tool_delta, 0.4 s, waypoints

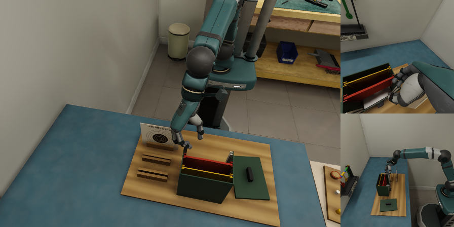R 87 544 361, 44 88 -17, -84 34 -42, 26, tips 15 26 124, 24 67 125, 6 68 125. Base. Camera 757, 2 76 65, 100 -3 0

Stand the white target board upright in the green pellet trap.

R469513484505522556501t500500500i500500500m500500500 B500500500
